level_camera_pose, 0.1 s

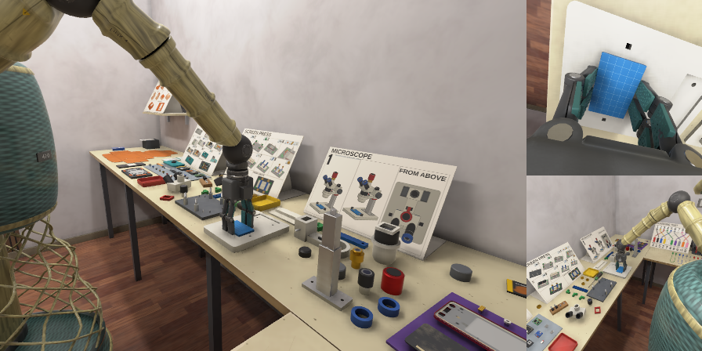R -70 356 780, 0 100 0, 75 0 66, 57. Base. Camera 393, 0 25 97, 100 -2 0
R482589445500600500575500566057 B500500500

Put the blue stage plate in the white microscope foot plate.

R483589445500600500576500565068
